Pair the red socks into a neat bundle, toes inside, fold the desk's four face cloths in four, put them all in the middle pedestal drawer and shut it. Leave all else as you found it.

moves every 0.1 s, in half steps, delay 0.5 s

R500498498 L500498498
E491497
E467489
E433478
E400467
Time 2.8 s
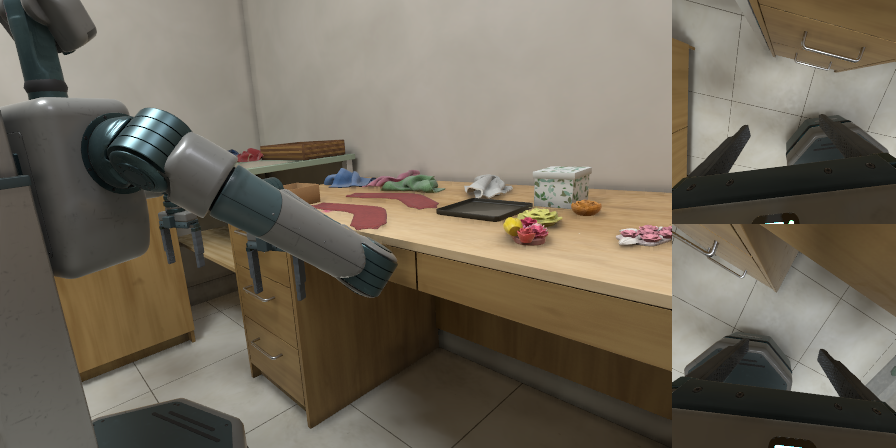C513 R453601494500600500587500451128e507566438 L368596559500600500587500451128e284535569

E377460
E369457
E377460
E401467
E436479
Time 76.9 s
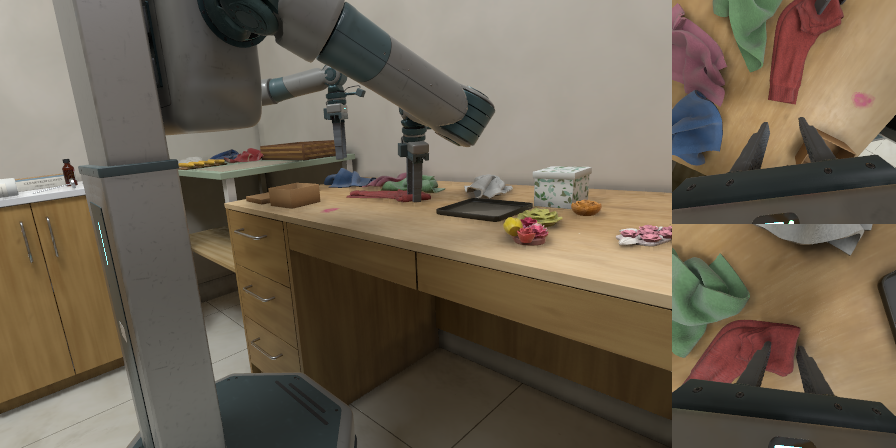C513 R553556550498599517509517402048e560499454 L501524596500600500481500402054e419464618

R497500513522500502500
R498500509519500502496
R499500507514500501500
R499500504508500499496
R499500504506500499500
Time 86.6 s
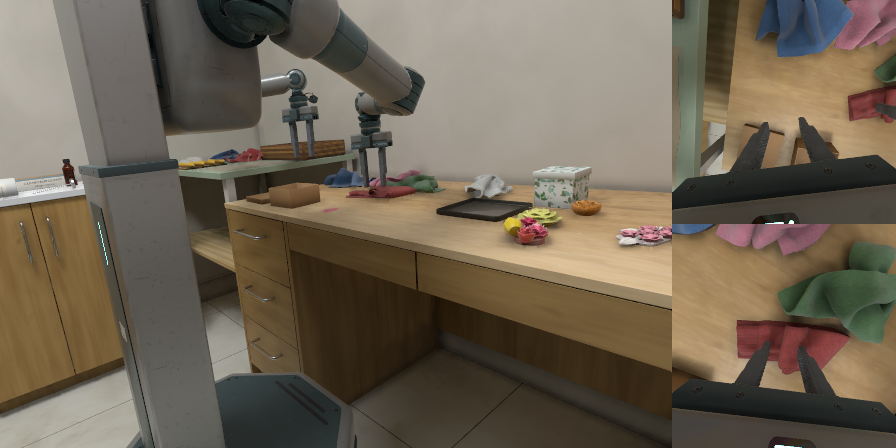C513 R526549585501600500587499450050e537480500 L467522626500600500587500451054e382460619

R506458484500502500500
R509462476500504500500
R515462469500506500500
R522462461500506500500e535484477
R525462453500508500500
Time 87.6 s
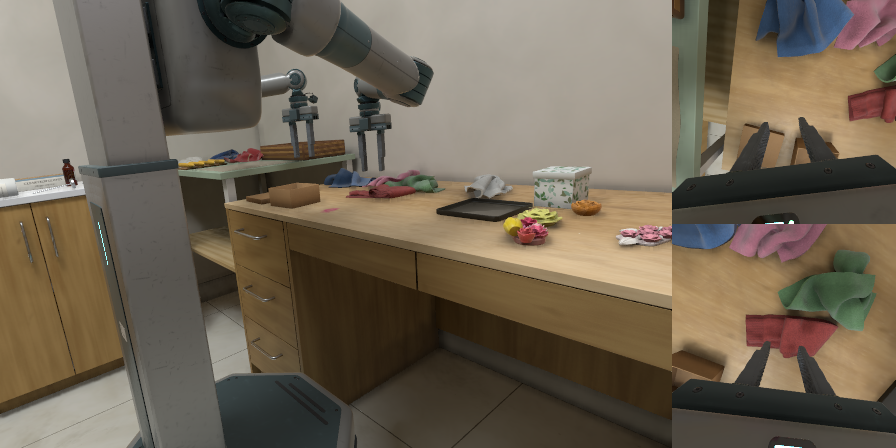C513 R527534581500600501585500447050e545474496 L467522626500600500587500451054e382459619

R555466408498516499500e566470422
R559466403500518500500e568462414
R564468397499518502500e566462407
R568470392499520502500e561468400
R554476412499516502500
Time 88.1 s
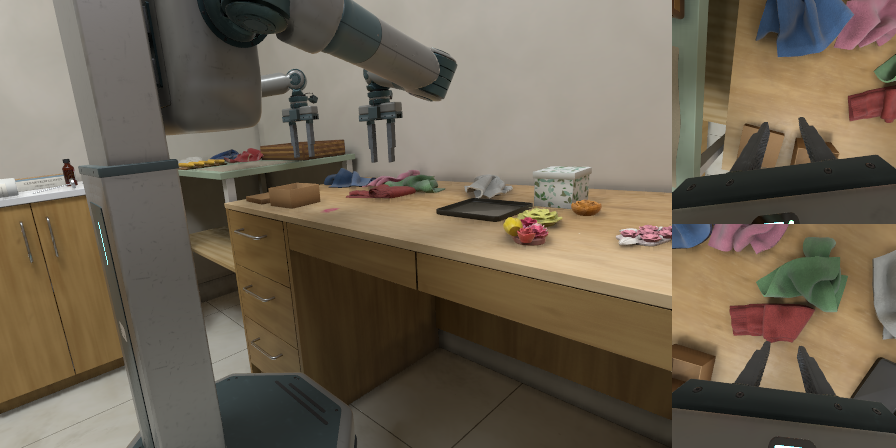C513 R535527567500600501580500440050e557472483 L467522626500600500587500451054e382459619

R530486447
hold
hold
R500498497
hold
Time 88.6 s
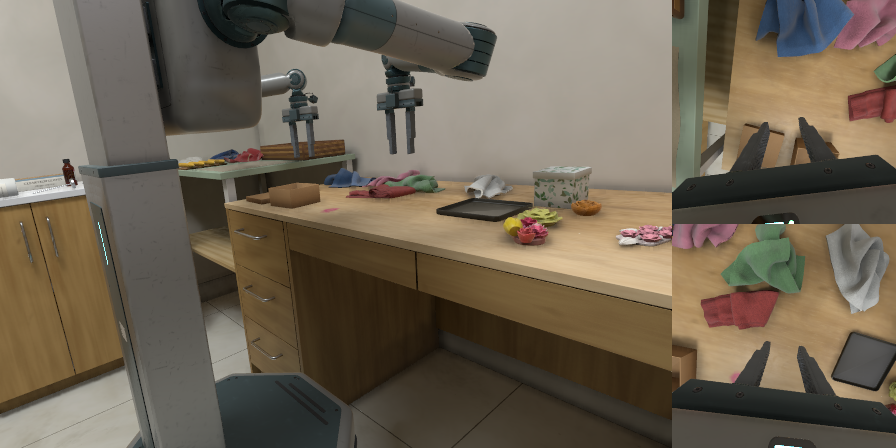C513 R548521547500600501571500430050e570466463 L467522626500600500587500451054e382460619

R501498496 L512500489
L545514464500498497500
L577528441497498495497
L598538425496498492500
L602542423496498492500
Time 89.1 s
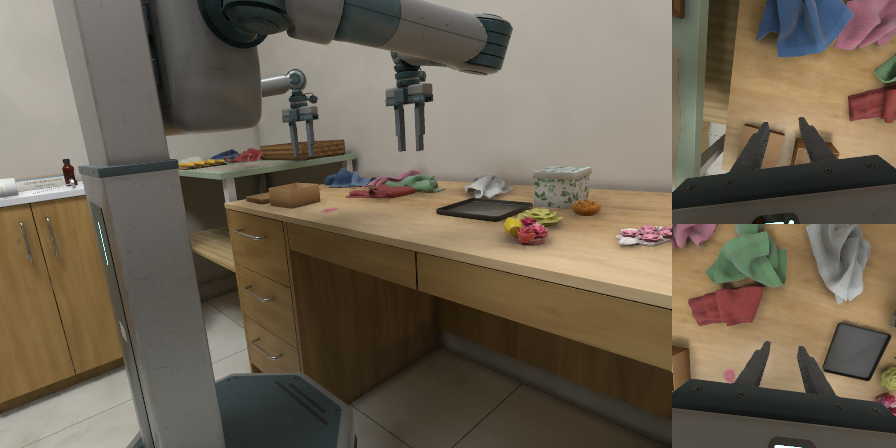C513 R551519543500600501570500428050e571465461 L467522626500600500587500451054e382460619

L598540425496498492500
L591540430498498493500
L585538435498498493500e579532489
L578538443498498493497e570532487
L569538448498498493500e563528487
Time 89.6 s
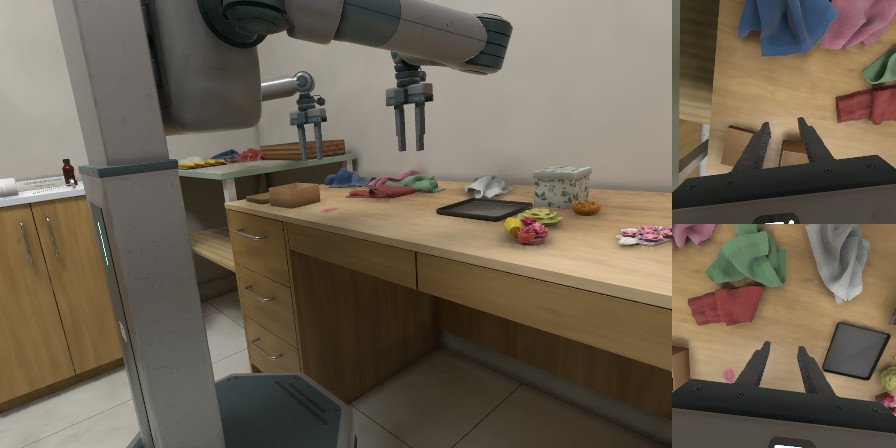C513 R551520542500600500570500428050e571465460 L480527617503600498588497452051e394465619

L561538454497498495500
L551538459
L542536467498500496500
L532536474
L524534481500500497497
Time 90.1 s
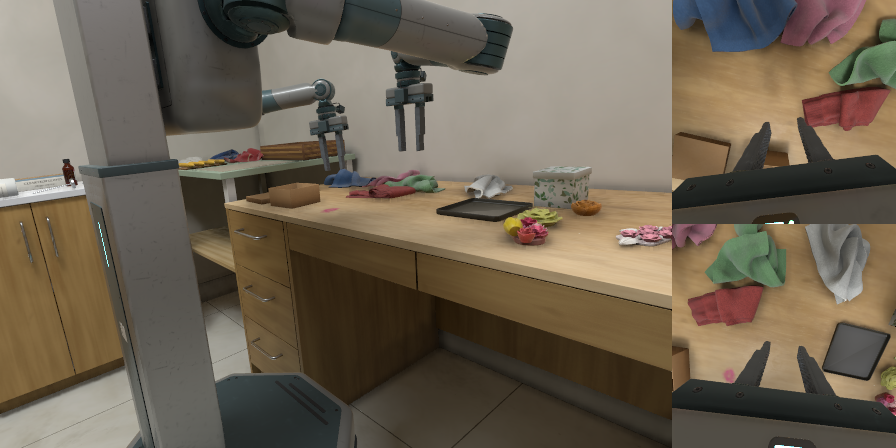C513 R551519542500600500570500428050e571465461 L498536603507600496588492454048e410472617

L516534487
L509534492
L507534495
L504534495
L503532497
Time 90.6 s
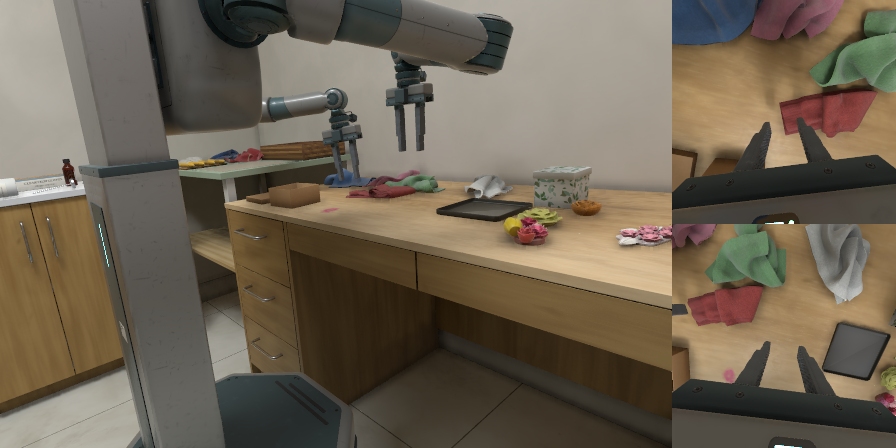C513 R551519542500600500570500428050e571465461 L508544596510599495588489454048e418478614

L500528497
L500518497
hold
hold
hold
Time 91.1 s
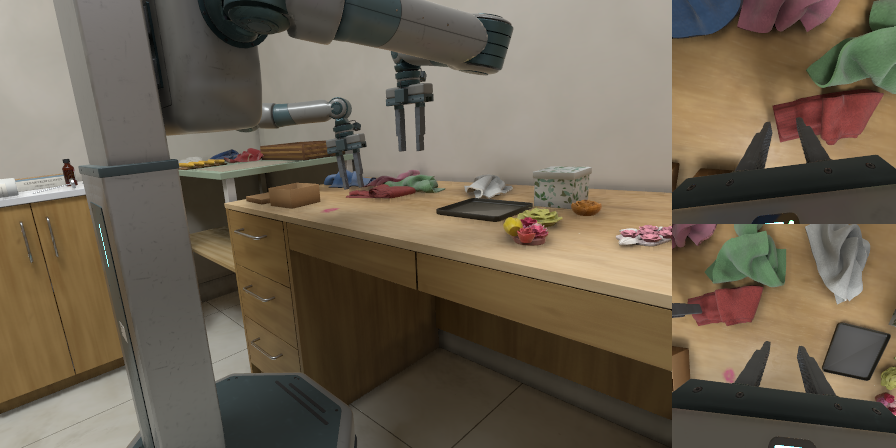C513 R551519542500600500570500428050e571465461 L510552595510599494588488454045e419482613

hold
hold
hold
hold
L501500498
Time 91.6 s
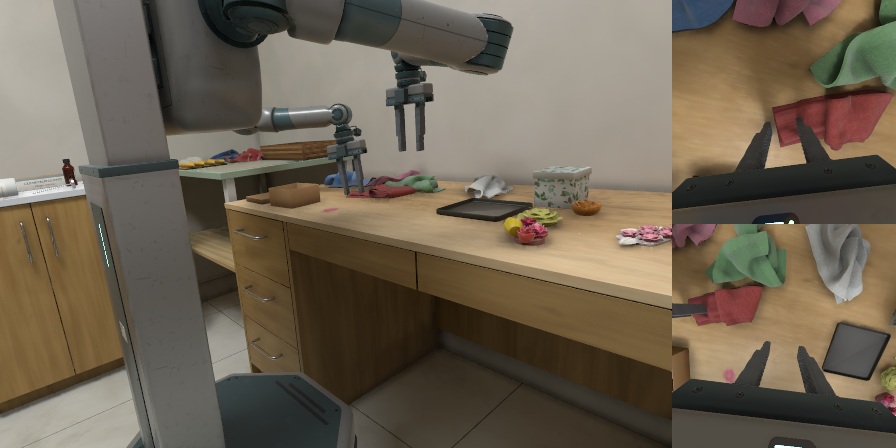C513 R551519542500600500570500428050e571465461 L510555595510599494588488454045e419483612

L501502498
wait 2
L500502497
hold
L503502497
L505502494500500497494
L508502494498500496500
L509502492498500493494
L512502492496500492500
L511500493495500491494
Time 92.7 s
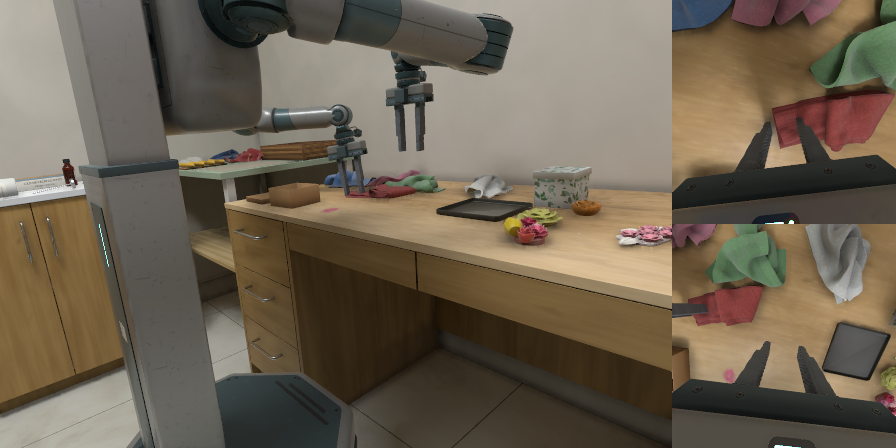C513 R551519542500600501570500428050e571465461 L510556595510599495588488454045e419483612

L512500492493500489500
L511500493495500488494
L512502492495500488500
L511500493495500488494
L512500492493500486500
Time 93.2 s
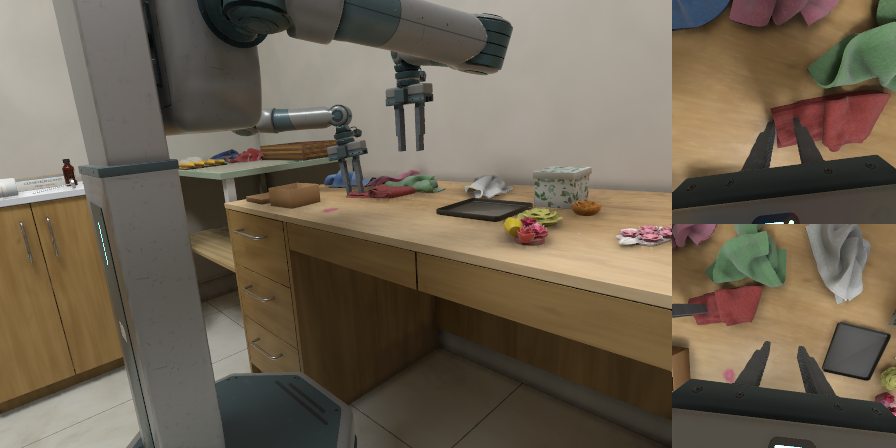C513 R551519542500600500570500428050e571465461 L511556594513599493588485454028e418484612

L509498492495500488494
hold
L504500495498500496496
hold
L500502497498500499497
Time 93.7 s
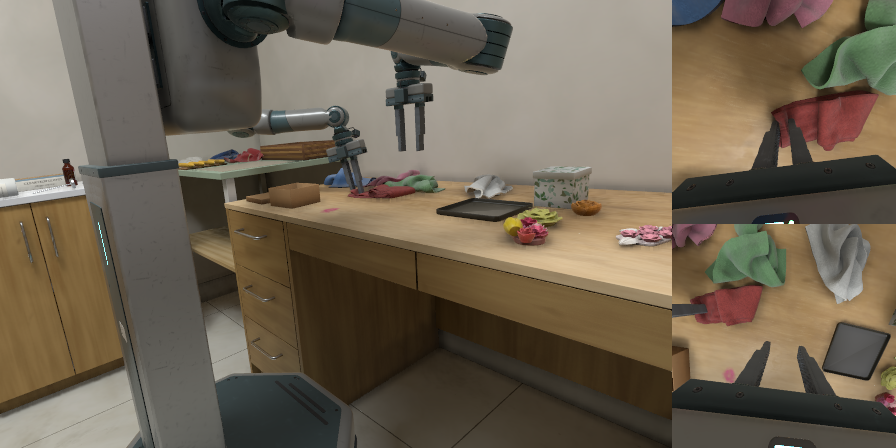C513 R551519542500600501570500428050e571465461 L513556593520597489587477455017e415485612

L498502499
hold
hold
hold
L498504499502500501500
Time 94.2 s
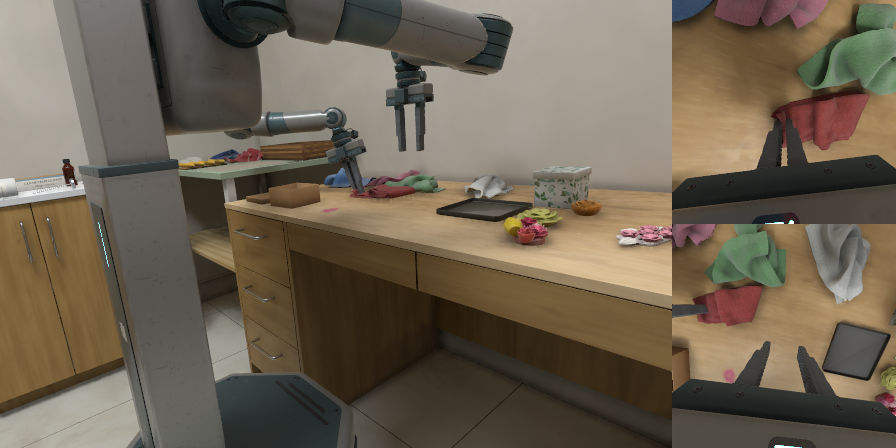C513 R551519542500600500570500428050e571465461 L515556592524596487585472456006e414486612

hold
hold
hold
hold
hold
hold
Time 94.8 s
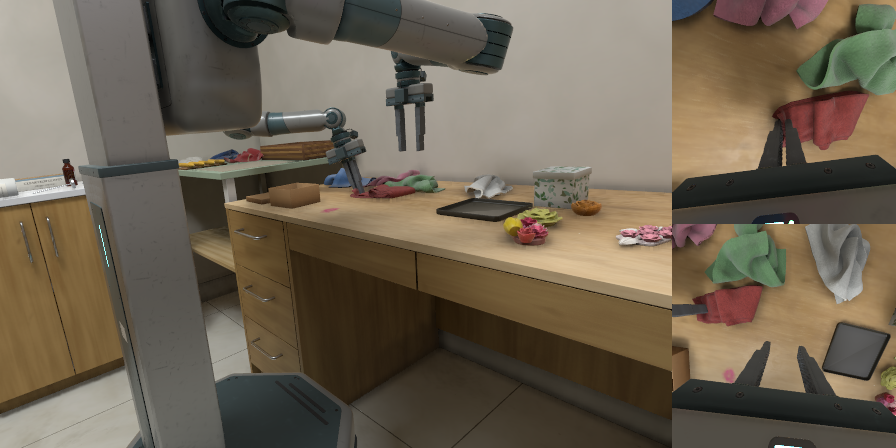C513 R551519542500600501570500428050e571465461 L515556592525596487585472456006e413486612

R510498482 L500494497503500503500
R521498465 L503482497505500507500
R530498447 L507474495507500511497
R535498438 L511466493507500514500
R540498429 L515462489509502515504
R544500425 L517462488509500518500
R547500417 L521464487510500519500
R551500413 L525466485512500523500
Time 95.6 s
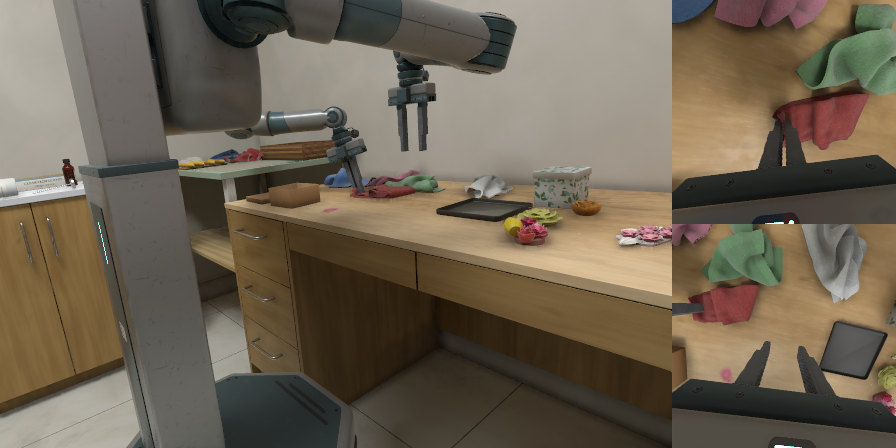C513 R553519538500600501570500428050e573466456 L515554592522597489586475456006e416485612

R554498409 L530472483514500524500
R554498409 L534476484514500527500
R551498413e510488415 L534484484514500527500
R546498419 L533488485514500527500
R542498431 L530492486514500524500
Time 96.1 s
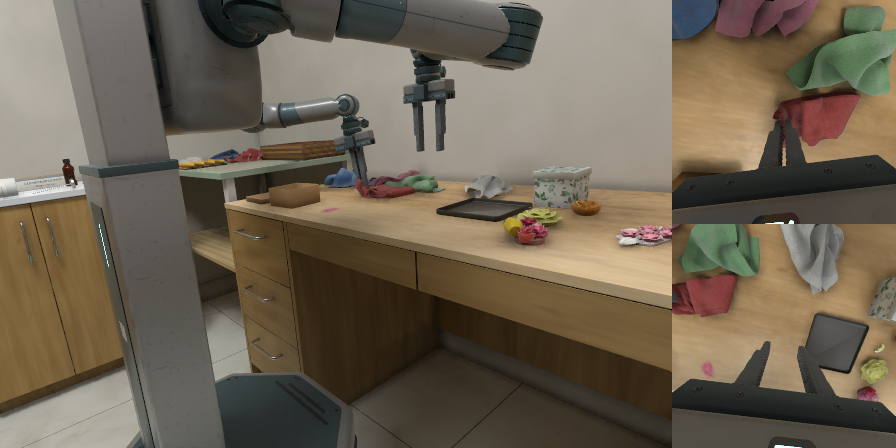C513 R563520523500600501570501428050e577466439 L519547590510599495588489454006e429481610

R535498441 L529496487513500521500
R529498449 L527502486512500520500
R524498455 L526508488510500519500
R519498464 L523512488510500519500
R514498473 L520516491510500516500
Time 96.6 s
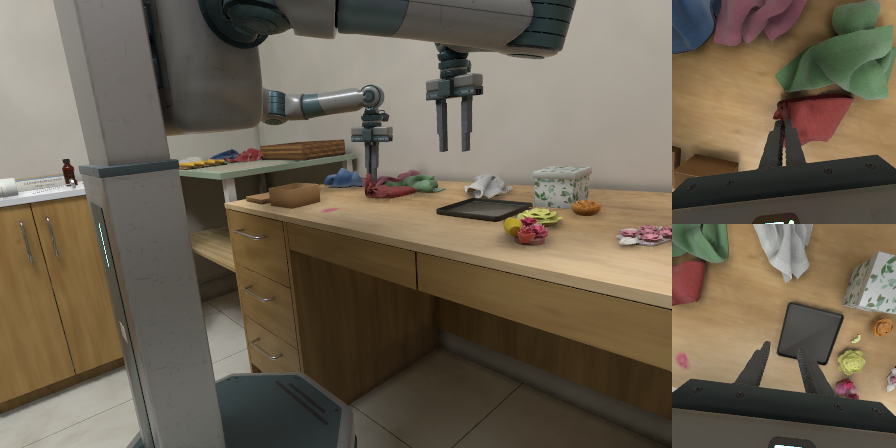C513 R574520505500600501570501428050e579464420 L526544587490599505588511454006e450476603

R507498485 L512512495507502511500
hold
hold
hold
hold
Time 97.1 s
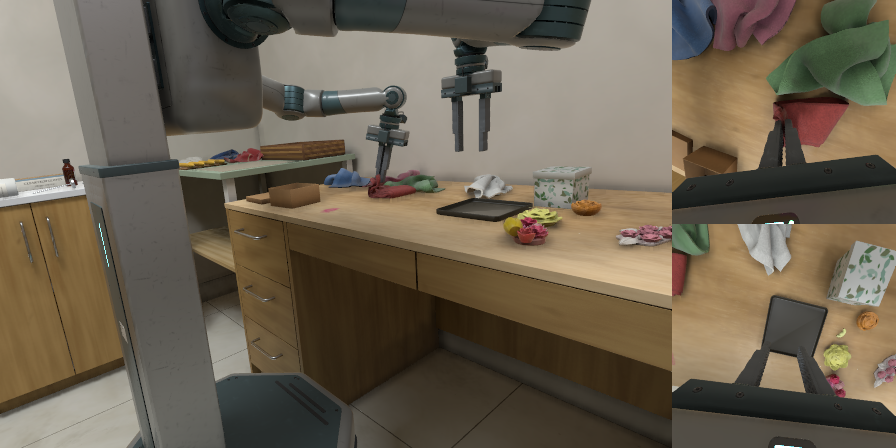C513 R579520496500600501570501428050e579463411 L532546584476596512585527456006e465475593

hold
hold
hold
R496498502 L496500502
hold
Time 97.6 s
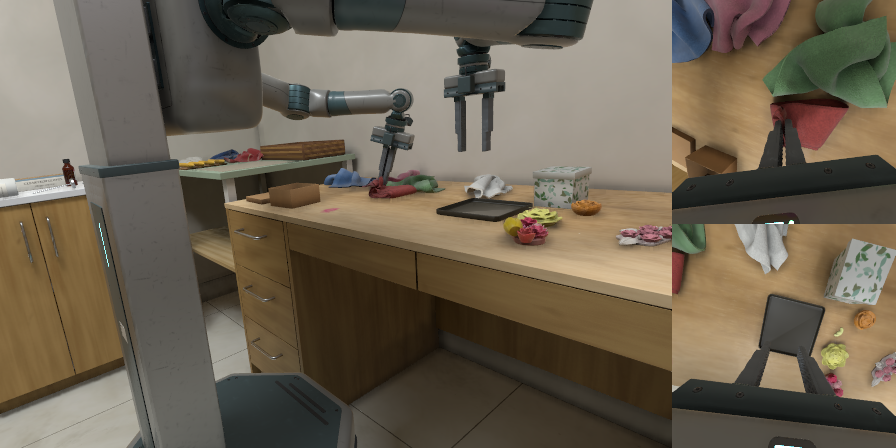C513 R580520495500600501570501428050e579463410 L533547584474596514584530455006e467475591

R496498502 L496500502
hold
hold
hold
hold
hold
hold
hold
R497498500
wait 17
L504500495500498503500
L512500492503498505500
L519500490505498507500
L520498488505500507500
hold
hold
